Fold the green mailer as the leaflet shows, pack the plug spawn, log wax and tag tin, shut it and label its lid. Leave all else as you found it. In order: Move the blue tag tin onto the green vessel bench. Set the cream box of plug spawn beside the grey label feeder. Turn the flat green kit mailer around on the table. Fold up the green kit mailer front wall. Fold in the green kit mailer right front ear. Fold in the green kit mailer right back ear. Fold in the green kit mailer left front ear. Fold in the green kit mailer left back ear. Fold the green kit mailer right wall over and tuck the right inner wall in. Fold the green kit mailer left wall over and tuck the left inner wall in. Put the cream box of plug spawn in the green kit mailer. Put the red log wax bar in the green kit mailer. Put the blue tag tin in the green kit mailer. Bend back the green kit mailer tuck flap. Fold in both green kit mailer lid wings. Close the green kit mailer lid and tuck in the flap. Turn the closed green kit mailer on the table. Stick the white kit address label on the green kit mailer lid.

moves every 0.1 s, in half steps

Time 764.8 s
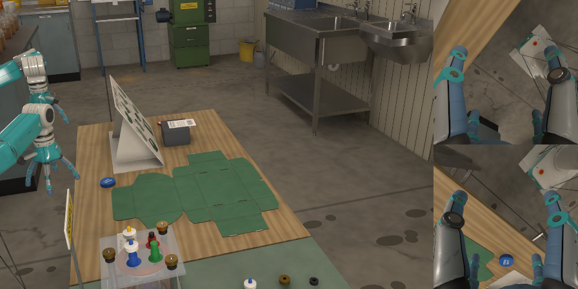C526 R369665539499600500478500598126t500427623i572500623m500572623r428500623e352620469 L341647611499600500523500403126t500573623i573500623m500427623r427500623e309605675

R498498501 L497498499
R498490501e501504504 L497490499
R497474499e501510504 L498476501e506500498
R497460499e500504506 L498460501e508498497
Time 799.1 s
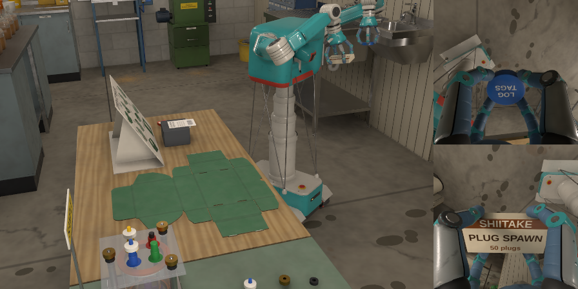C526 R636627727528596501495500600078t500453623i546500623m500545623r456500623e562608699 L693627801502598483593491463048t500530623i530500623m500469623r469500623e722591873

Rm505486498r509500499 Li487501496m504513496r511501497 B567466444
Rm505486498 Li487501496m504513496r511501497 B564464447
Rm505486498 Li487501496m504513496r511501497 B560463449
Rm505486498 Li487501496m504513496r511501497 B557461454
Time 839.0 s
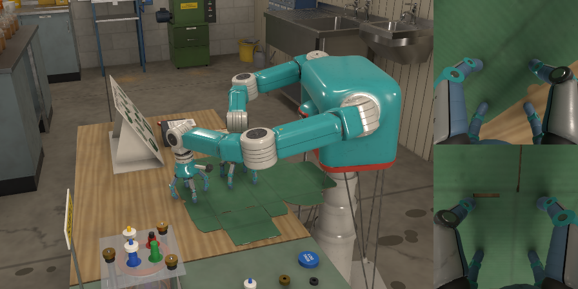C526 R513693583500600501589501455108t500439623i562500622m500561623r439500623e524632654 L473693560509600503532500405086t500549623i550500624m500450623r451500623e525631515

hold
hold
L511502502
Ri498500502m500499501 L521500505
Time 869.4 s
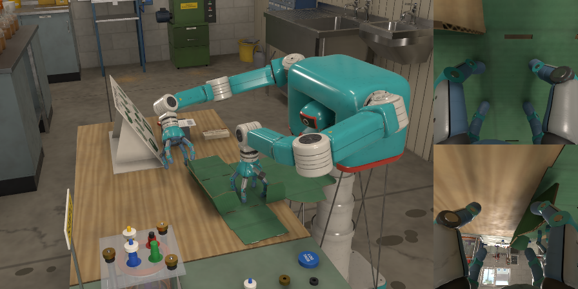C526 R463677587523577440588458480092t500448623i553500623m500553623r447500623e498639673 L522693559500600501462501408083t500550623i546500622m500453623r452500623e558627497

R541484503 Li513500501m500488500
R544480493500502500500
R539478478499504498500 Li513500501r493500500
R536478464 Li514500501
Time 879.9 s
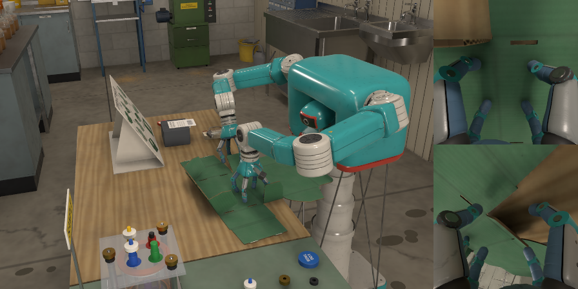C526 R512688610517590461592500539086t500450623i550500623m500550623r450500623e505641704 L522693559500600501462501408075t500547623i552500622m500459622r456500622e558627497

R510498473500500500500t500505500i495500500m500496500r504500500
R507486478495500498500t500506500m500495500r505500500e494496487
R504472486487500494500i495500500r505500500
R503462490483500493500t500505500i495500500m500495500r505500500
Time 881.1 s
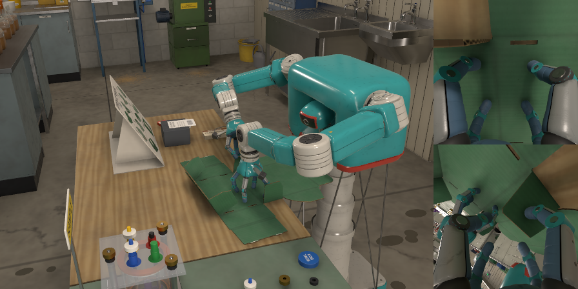C526 R520676593526574438592500539055t500467623i543500623m500535623r465500623e504645698 L522693559500600501462501408075t500548623i552500622m500459622r456500622e558627497

R512526466492500496500t500503500i494500500m500494499r505500499
R509534471495500498500t500507498i487500498m500489497r510500497
R507538478497500499500t500508498i486500498m500488497r511500497
R506540485497500499500t500508498i486500498m500489497r512500497
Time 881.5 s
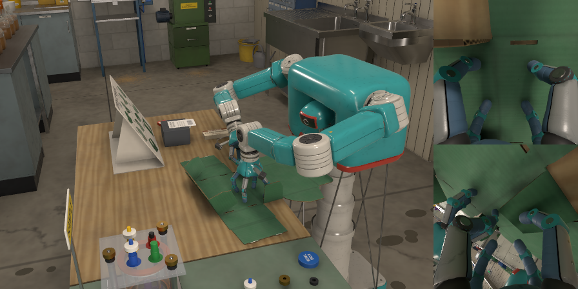C526 R522682587527572436592500540040t500473622i534500622m500526621r473500621e505652694 L522693559500600501462501408075t500547623i552500622m500459622r456500622e558627497

R504538488500500500500t500506499i490500499m500492498r509500498
R507504483515500506500t500501500i497500500m500499500r502500500
R509466476530500513500t500493501i504500501m500508502r492500502
R506448485530500513500t500488502i509500502m500515503r485500503
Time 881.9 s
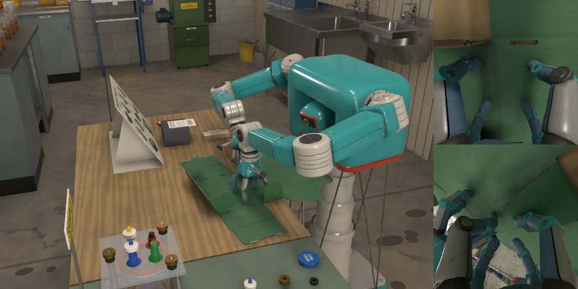C526 R524682583523581446592500540036t500474622i528500621m500524621r477500621e503650686 L522693559500600501462501408075t500548623i552500622m500459622r456500622e558627497

R498450505520502508500t500493502i505500502m500509503r490500503
R488462525
R481472538497500499500t500495501i505500501m500506501r494500501
R478482546t500493500i506500500m500507500r493500500
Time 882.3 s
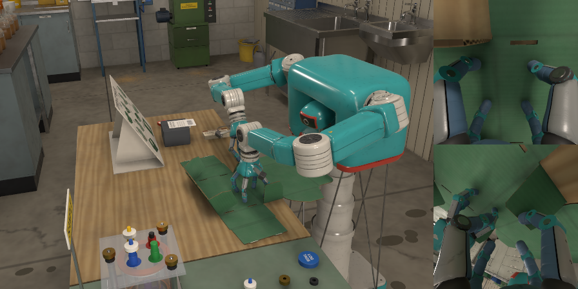C526 R522675588521584450592500539050t500468623i532500623m500532623r468500623e500642686 L522693559500600501462501408075t500548623i552500622m500459622r456500622e558627497

R478484548t500494500r494500500
R482464540520500508500
R485444531537500517500
R492458513530500513500 L501522497
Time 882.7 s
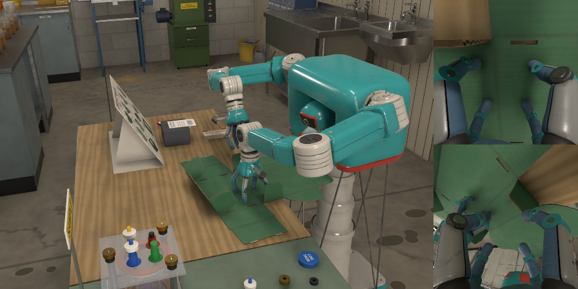C526 R518668597516591461592500539062t500462623i538500623m500538623r462500623e499632689 L522693559500600501462501408075t500548623i552500622m500459622r456500622e558627497

R498486505
hold
hold
R497498499
hold
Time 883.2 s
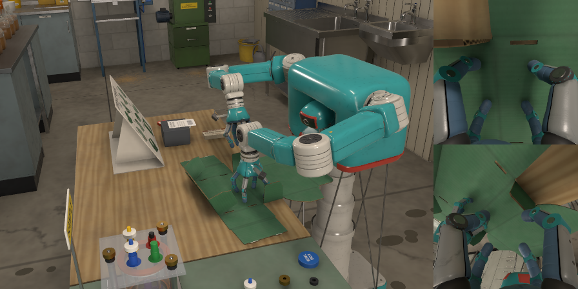C526 R517666598515593465592500539062t500462623i538500623m500538623r462500623e498630687 L522693559500600501462501408075t500548623i552500622m500459622r456500622e558627497

L501522496 B500500499
R498498501 L500522494 B498500497
R499500504 L497522491498498501500 B497500493
R501498508500502500500 L496522489 B495500488
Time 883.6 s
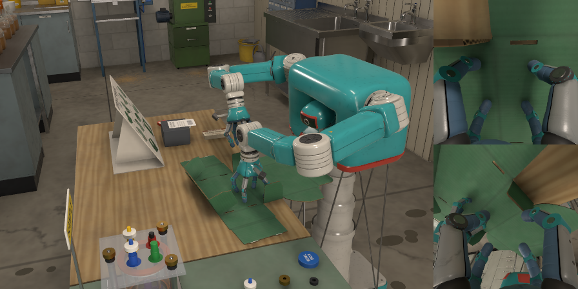C526 R518666600514593465592500538062t500462623i538500623m500538623r462500623e499630688 L522693559500600501462501408075t500548623i552500622m500459622r456500622e558627497

R498498511500504500500 L491522486 B494500484
R498498513500504500500 L489522487498498501500 B492499481
R496500512 L488522485498496501500 B491499480
R497500510500502500500 L491522480501494502500 B490498477
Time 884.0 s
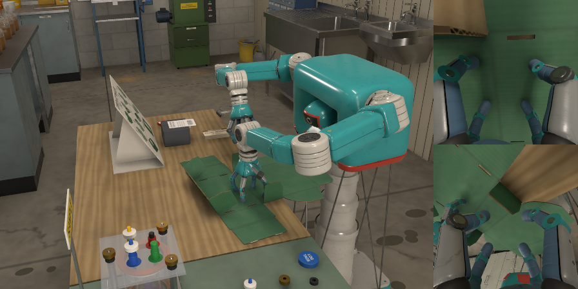C526 R521666607512593464595500531062t500462623i538500623m500538623r462500623e506630696 L521693560500600501459501409079t500549623i555500622m500457622r457500622e557627498

R497498510500502500500 L490522478500492500500 B490498475
R499498509500502500500 L490522478498492501500 B489497472
R498500511500502500500 L490522478498494501500 B489497471
R499500509500502500500 L492522477500492500500 B489496469
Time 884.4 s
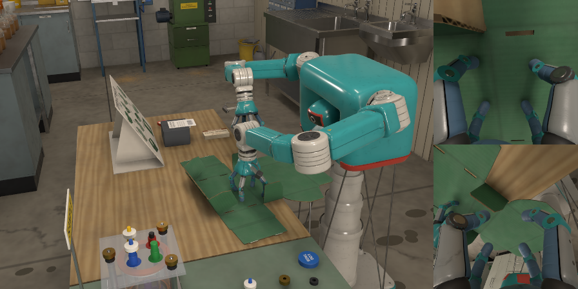C526 R525666614509593464597500525062t500462623i538500623m500538623r462500623e517629705 L521693560500600501459501409081t500550623i555500622m500455622r457500622e557627500

R498498507 L494522477500492500500 B490495470
R498498505 L496522476498492501500 B490495470
L497522478498492501500 B491494471
L499522477498492501500 B493494473
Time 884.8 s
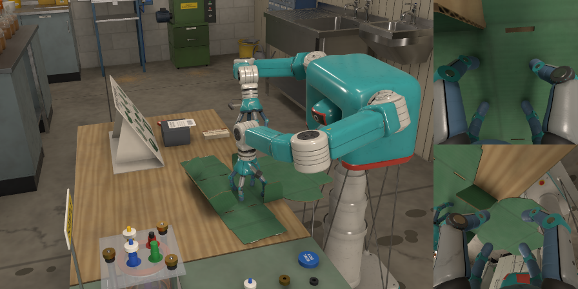C526 R530666622507593463598500518062t500462623i538500623m500538623r462500623e527629712 L520693561500600501459501409084t500550623i555500622m500453622r456500622e557627500

R497500497 L502522480498494501500 B494493477
R496500493500498500500 L504522482498494501500 B495492483
R499498490500496500500 L508522480498494501500 B497492486
R501498489500496500500 L511522483498494501500
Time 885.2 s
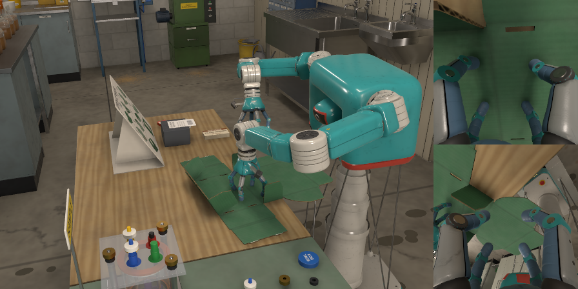C526 R531666623506593463599500517062t500462623i538500623m500538623r462500623e532629715 L520693561500600501459501409084t500550623i554500622m500453622r455500622e557626500

R499498490500496500500 L513522483498494501500
R498498488500496500500 L513522483
R499498490 L513522483498496501500
R499498492502498499500 L511522483
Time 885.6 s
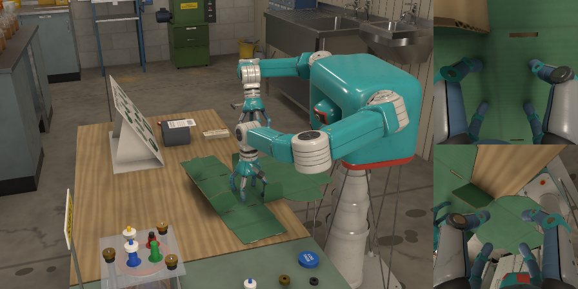C526 R531666622507593463598500518062t500462623i538500623m500538623r462500623e532630713 L522693560500600501461501408085t500549623i549500622m500451623r451500623e557626498

hold
R499498496
hold
hold
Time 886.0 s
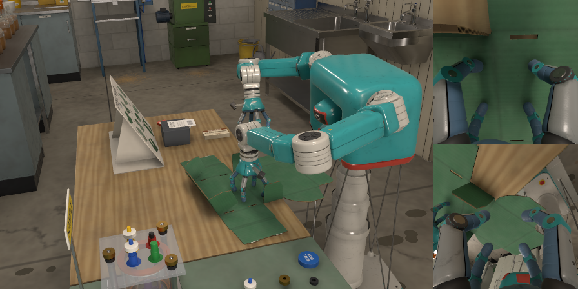C526 R531666622507593464598500519062t500462623i538500623m500538623r462500623e532630712 L522693560500600501461501408085t500549623i549500622m500450623r451500623e558626498

hold
R495502487497516516500t500508500i492500500m500491500r508500500 L499476498500500500500 B500500500
R492504475492532532500t500512500i488500500m500488500r512500500 L496458499
R492504471490538539500t500512500m500488500r512500500 L475464502t500501500i501500501m500499500r499500500
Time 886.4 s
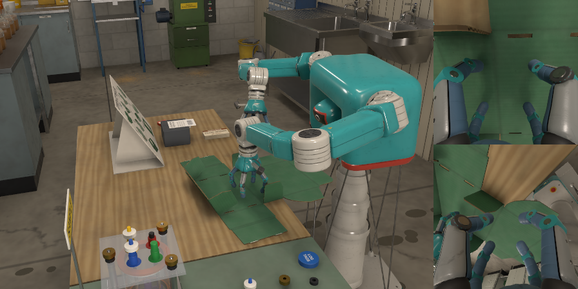C526 R529667618487591461599516504047t500471623i531500623m500530623r469500623e532629711 L521688560500600501461501408084t500549623i548500623m500451623r451500623e558624498

R493506473490540537500t500504499i495500499m500494499r506500499 L456492500498500501500
R490506470490540537500t500515494i479500492m500478491r522500491 L442506499498498501500
R490506470490540539500t500503499i497500499m500496499r504500499 L444510498498498501500
R490504470490540539500t500513496i483500494m500483493r517500493 L466514499
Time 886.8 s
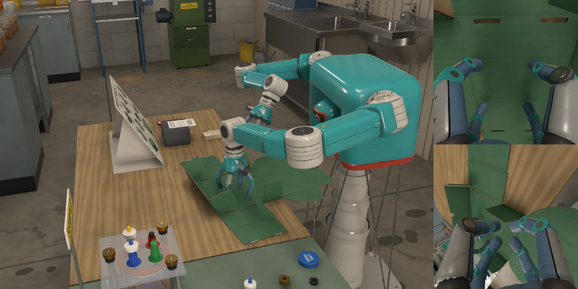C526 R526669612450579465587543474023t500481620i518500620m500517620r483500620e529633701 L509690559501600500462500407086t500550623i550500623m500450623r450500623e554625503

R490504470490540537500t500495503i506500504m500507504r493500504e487514418 L489522499
R490506470490538537500m500507503r493500503e488496411 L500526500
R492506471490536537500e491482406 L502522499
R494504483493524523500e495482436 L502518499
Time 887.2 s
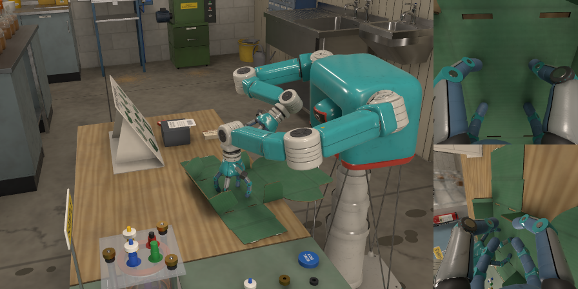C526 R523669606423559477562561450032t500477623i523500623m500522622r478500622e526633682 L508693559500600500462500408086t500550623i550500623m500450623r450500623e553627505

Re499496479
R497500499
hold
Lr499500501
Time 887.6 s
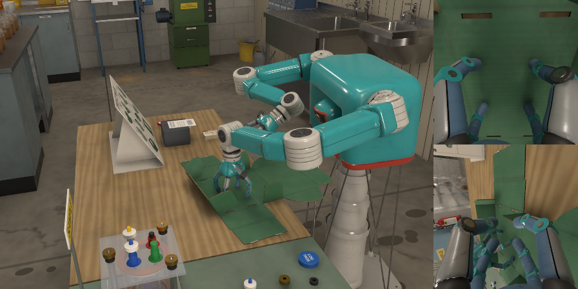C526 R523670606422559478560561449034t500476623i523500623m500524623r476500623e526633679 L508693559501600501462501408087t500550623i551500622m500450623r451500623e553627505

Re496468493
Re494444487
Re495436485 Li498500501
R502500499e496434482 L504518499i498500502m500501501
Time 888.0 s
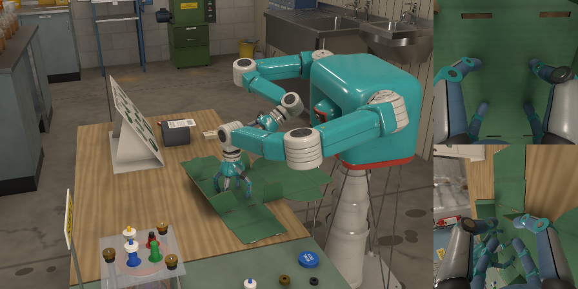C526 R523670606422558478560561449034t500476623i523500623m500524623r476500623e525623677 L508693559500600500462500408087t500550623i551500622m500450623r451500623e553627505

Re500434477 Li497500502
Lr498500501
R500498500e501482496
hold
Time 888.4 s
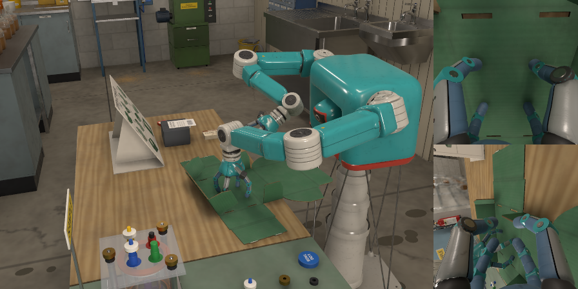C526 R523670606422558478560561449034t500476623i523500623m500524623r476500623e525614674 L508693560501600500462500408086t500550623i551500623m500450623r451500623e553627505

hold
Li497500501
Rt500501500m500499500r501500500 Li496500501r497500500
R496516499
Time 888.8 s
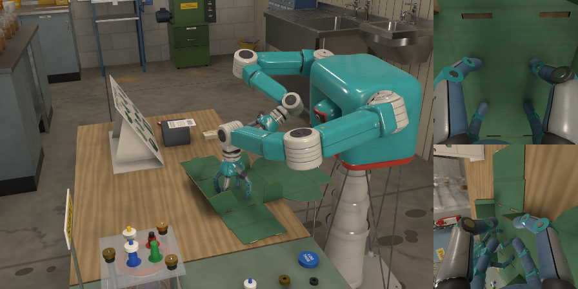C526 R523670606422558478560561449033t500477623i523500623m500523623r477500623e525614674 L508693560500600500462500408086t500550623i551500623m500450623r451500623e553627505

R492540496
R490554495
R490556495502498499500t500501500i498500500 L504518499
R490546497t500505500i495500500m500496500r504500500e501522496
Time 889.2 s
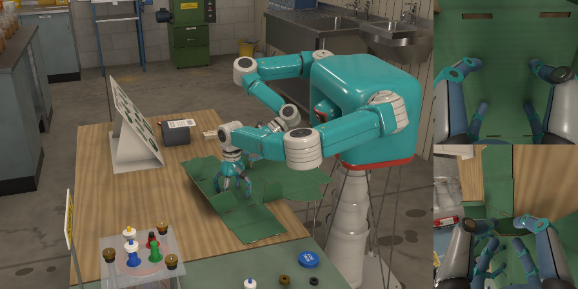C526 R521682605422559478561562450032t500478623i523500623m500523623r477500623e525621673 L508693560501600500462501408086t500550623i551500623m500450623r451500623e553627505

R495532498 Li496500501r497500500
R497516499t500505500i495500500
Rt500505500i495500500m500496500r504500500
Rt500505500i495500500m500496500r504500500 Li495500501
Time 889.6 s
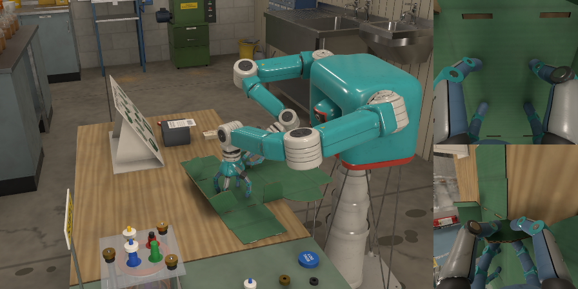C526 R520685605422559478560562450021t500484623i517500623m500518623r482500623e525623672 L508693560501600500462501408086t500550623i550500623m500450623r450500623e553627505

Rt500505500i495500500m500496500
Rt500505500i494500500m500496500r504500500 Lm500501500
Rt500505500i494500500m500496500r504500500
Rt500505500i494500499m500496500r504500500
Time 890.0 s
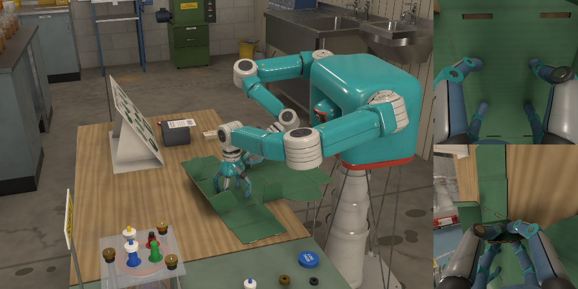C526 R520685605422559478561562450011t500490623i511500624m500514623r486500623e525623672 L508693560501600500462501407086t500550623i550500623m500450623r450500623e553627505

Rt500505500i494500499m500495500r504500500
R495494498502500493500t500501500i494500500m500499500r504500500
R492490494505500484500t500499499m500501500r505500500
R487486494509498478500t500502498i494500498m500496498r502500499 L504516499
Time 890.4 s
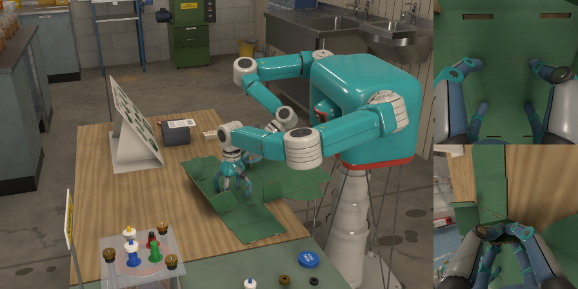C526 R519684605427565480565558451010t500491623i508500625m500514623r490500623e525622673 L508693560501600500462500407086t500550623i550500623m500450623r449500623e553627505

R487484492512498475500t500517490i478500484m500477486r520500487
R483482489511498471500t500528479i464500465m500463469r533500471
R483480487510498469500t500533471i460500451m500460458r538500458
R480480490512500468500t500531472i461500453m500461460r538500459 Lr499500500
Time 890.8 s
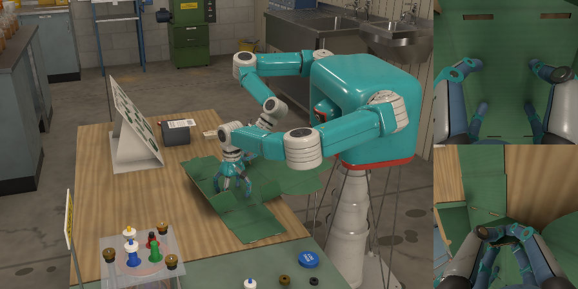C526 R517682603444582485578545457001t500494622i506500623m500509622r491500622e524616676 L508693560501600500462500407086t500550623i550500623m500450623r449500623e553627505

R480482490513500470500i461500453
R479482488512498468500t500530473i461500454e502478493 Li496500502
R477484489510498469500 Lr500500501
R477486489510500467500
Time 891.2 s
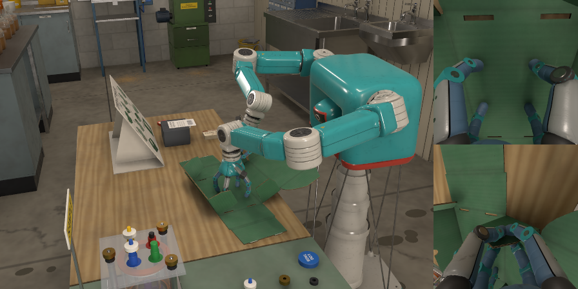C526 R513680601466594492588529461001t500494622i506500623m500508622r491500622e525613676 L508693559501600500463500407086t500550623i549500623m500450623r448500623e553627505

R477486489508500468500 Lr501500500
R476488487508500468500 Li498500501r502500500
R476490487508500468500
R476492487508500468500
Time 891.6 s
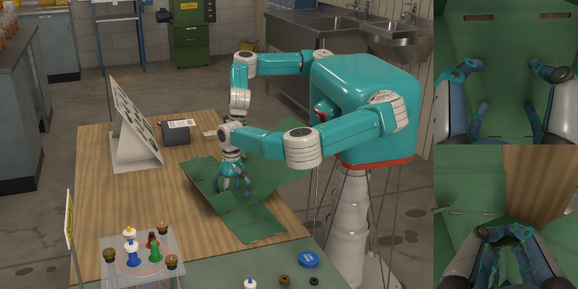C526 R509679599490599497593508463000t500495622i506500623m500508622r491500622e525614673 L508693559501600500462500407086t500550623i549500623m500451623r449500623e553627505

R476494487508500468500 Li498500501r502500500
R483496489505500477500 Li499500501
R494496494501502489500 Lm500500501r503500501
R501496496499502498500
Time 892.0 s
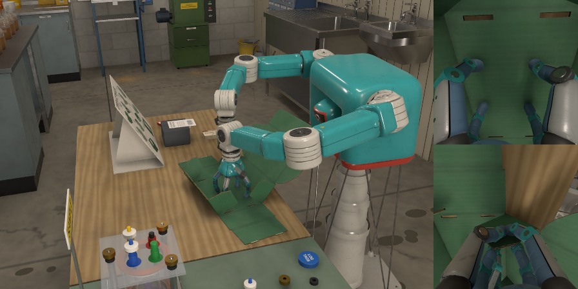C526 R506679598504600500593496463000t500495622i506500623m500508622r491500622e525617667 L508693559501600500462500407085t500550623i549500623m500451623r449500623e553627505

Rt500529474i461499453r538499459
Li500500501
Lr503500500
R501496497 Lm500499500
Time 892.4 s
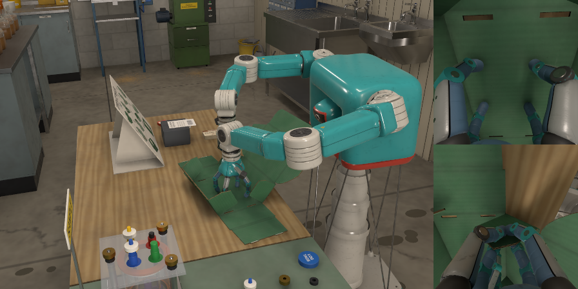C526 R506679598504600500593496463000t500495622i506500623m500508622r491500622e525617667 L508693559501600500462500407085t500550623i549500623m500451623r449500624e553627505

R504496499 L510518503 B501500502
R507496502500502500500 L511518507r503500500 B503500505
R510496505 L515518507i501500501 B505500509
R515496507500504500500i460499452m501463460r538499459 L518518511501502502500 B507500513
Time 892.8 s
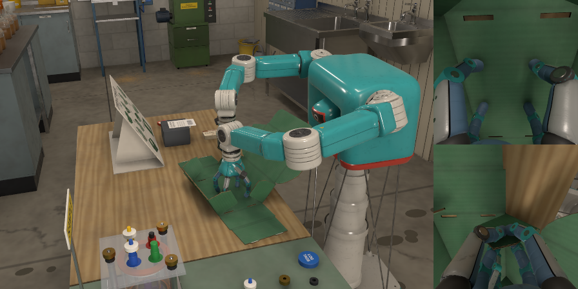C526 R506679598504600500593496464000t500495622i506500623m500508622r491500622e523617668 L508693559500600500463500407086t500550623i548500623m500450623r450500623e553627504

R518496509 L521518512m500499500 B509501516
R521496512500506500500i460499452m501463460r538499458 L522518516500504500500i502500501 B510501518
R521496518500508500500t501529475i460499452m501463460r538499459 L522518520500504500500r502500500 B511502519
R523496524500508500500t501529475i460499452m501463460r538499459 L522518526500506500500i503500501 B512503520
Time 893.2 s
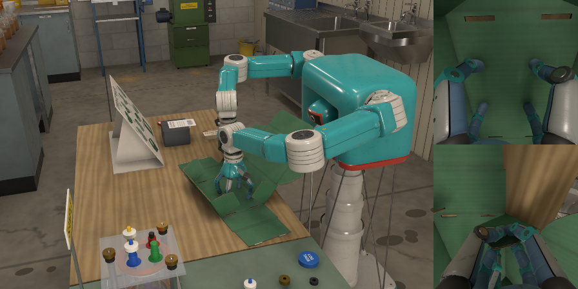C526 R507679595504600500594496466000t500495622i506500623m500508622r491500622e515616667 L509693556501600500465500406086t500550623i548500623m500450623r450500623e554627502

R524496528500508500500t501529475i460499452m501463461r538499459 L521518531500506500500 B513504520
R524496532499510498500t501529475i460499452m501463461r538499459 L518518534498508501500i504500501 B514505518
R523496536499512498500t501528475i460499452m501463461r538499459 L517518538500510500500i505500501m500499501 B514506517
R524496538500512500500t501528475i460499452m501463461r538498459 L516518539501510502500 B514507515
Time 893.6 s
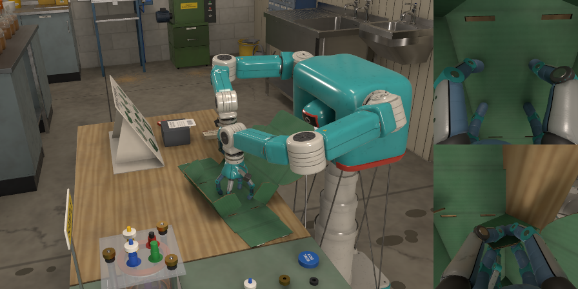C526 R507679594505600500594496467000t500495622i506500623m500508622r491500622e504615666 L510693555501600500467501406087t500550623i548500623m500450623r451500623e555627500

R524496538500512500500t501528475i460499451m501463460r538498458 L516518541499510503500i505500501 B514508513
R521496537498510501500t501528475i460499451m501463460r538498458 L516518539498510501500i506500501r501500500 B513509511
R519496536498510501500t501528475i460499451m501463460r538498458 L513518538500508500500r499500500 B512509509
R519496536500510500500t501528475i460499451m501463460r538498459 L512518536498508501500 B511510509
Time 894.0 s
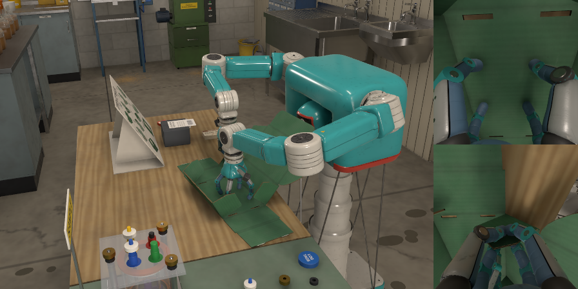C526 R507679595504600499594496467000t500495622i506500623m500508622r492500622e494614666 L509693556501600501466501406086t500550623i550500623m500450623r453500623e553628500

R517496532502510499500t501528475i460499451m501463460r538498459 L512518534499508503500i505500501r497500500 B510511507
R514496529502508499500t501528475i460499451m501463460r537498459 L510518530499506503500 B509511506
R510496524502506499500t501528475i460499451m501463460r537498459 L508518525498504501500r496500500 B507512504
R508496518502504499500t501528475i460498451m502463460r537498459 L507518519498502501500i502500501 B505512502
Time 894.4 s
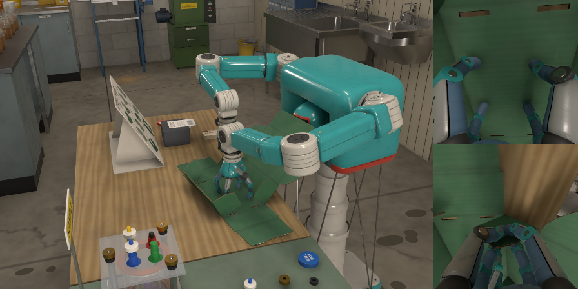C526 R506679597504600499593496464001t500494622i506500623m500508622r492500622e488614667 L509693558501600501463501407086t500550623i553500623m500451623r451500623e551628501

R507496514502504499500t501528475i460498451m502463461r537498459 L506518513499502503500i501500501r497500501 B504512503
Rt501528475i460498451m502463461r537498459 L504518507i500500501r496500501
Rt501528476i460498451m502463461r537498460
Rt501528476i460498451m502463461r537498460 Li498500501
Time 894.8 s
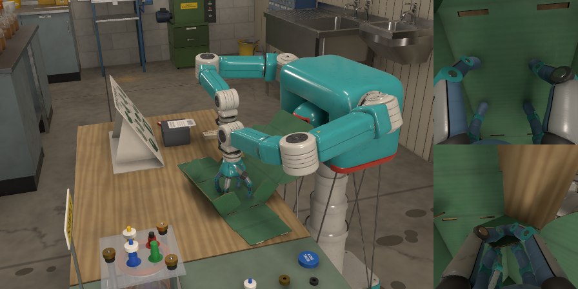C526 R507679597504600499593496463001t500494622i506500623m500508622r492500622e487614668 L508693559501600501462501407086t500550623i554500623m500450623r452500623e550628501

Rt501528476i460498451m502463461r537498460 Lm500498500r495500501
Rt501528476i460498451m502463461r537498460 L503518503i497500501
Rt501528475i460498450m502463461r537498459 Li496500501r494500501
Rt501528475i460498450m502463461r537498459 Li495500501
R501496504t501528475i460498450m502463461r537498459
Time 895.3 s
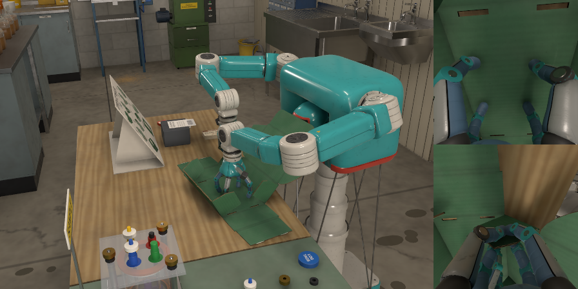C526 R507679597504600499593496463001t500494622i506500623m500508622r492500622e487614668 L508693559500600500462501407086t500550623i554500623m500450623r452500623e550628501

Rt501528476i460498450m502463461r537498460 Li494500501r493500500
Rt501528476i460498450m502463461r537498460 Li493500501
R500498500500500500500t501528476i460498450m502463461r537498460 L500498500500500500500r493500500 B500500500
Rt501528476i460498450m502463461r537498460 L500494500m500499500r496500500
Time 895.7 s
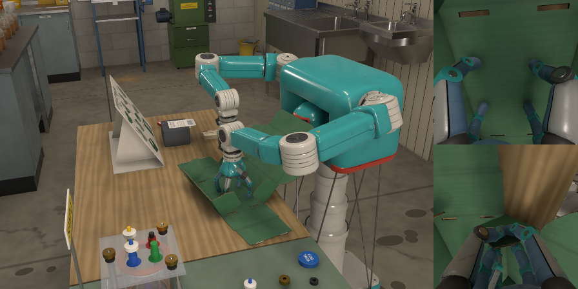C526 R507679598503600498593496463000t500494622i506500623m500508622r492500622e487614668 L509693559501600501462501407087t500550623i551500623m500449623r449500623e550628501

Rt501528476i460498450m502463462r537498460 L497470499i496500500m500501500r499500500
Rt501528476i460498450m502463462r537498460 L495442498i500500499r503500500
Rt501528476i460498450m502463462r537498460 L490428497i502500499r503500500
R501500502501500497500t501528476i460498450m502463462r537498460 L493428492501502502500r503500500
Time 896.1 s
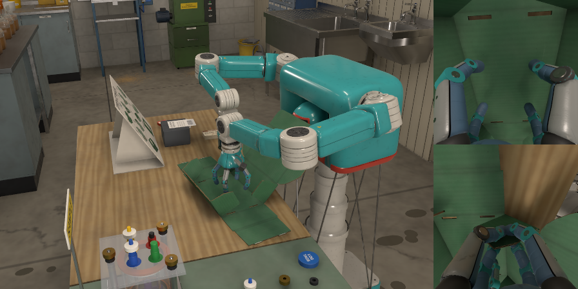C526 R507678597503600498593496464000t500494622i506500623m500508622r492500622e487614668 L507683559500600500462501407087t500550623i548500623m500450623r449500623e550623501

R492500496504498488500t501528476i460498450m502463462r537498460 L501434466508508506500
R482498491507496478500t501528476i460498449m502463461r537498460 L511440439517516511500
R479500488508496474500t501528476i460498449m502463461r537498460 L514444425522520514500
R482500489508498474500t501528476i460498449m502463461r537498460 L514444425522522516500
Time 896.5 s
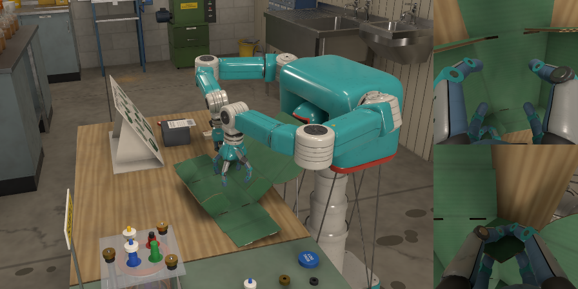C526 R504679596517599502593485465001t500495622i506500623m500509622r492500621e487616667 L507670547494599511453507412086t500550623i549500623m500450623r450500623e559618488

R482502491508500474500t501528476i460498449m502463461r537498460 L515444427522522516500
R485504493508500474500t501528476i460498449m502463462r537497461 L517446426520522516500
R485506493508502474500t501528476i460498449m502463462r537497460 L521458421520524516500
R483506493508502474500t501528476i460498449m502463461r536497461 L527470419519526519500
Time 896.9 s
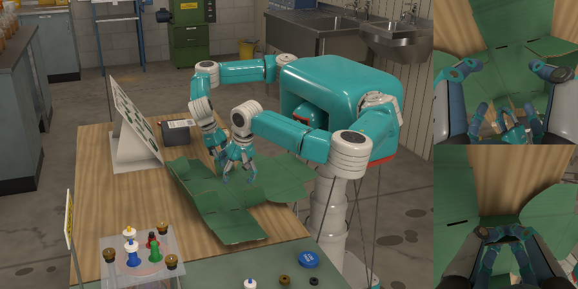C526 R500680594536593508588469464000t500495622i506500623m500508622r492500622e488621662 L511659531485595529438514423086t500550623i549500623m500450623r450500623e577617474

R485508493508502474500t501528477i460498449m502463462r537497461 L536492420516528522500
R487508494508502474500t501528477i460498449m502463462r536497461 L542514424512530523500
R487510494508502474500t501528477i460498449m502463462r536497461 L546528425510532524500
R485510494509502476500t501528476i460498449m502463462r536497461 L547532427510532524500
